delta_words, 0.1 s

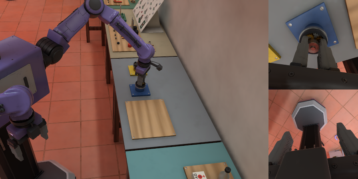R -294 711 508, 0 100 0, -54 0 -84, 94. L 100 893 1102, -3 100 5, -46 3 -89, 23. Camera 956, 5 65 75, 100 -7 0

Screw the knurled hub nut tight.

R right 0 L right 0 tipaway 0 open 17
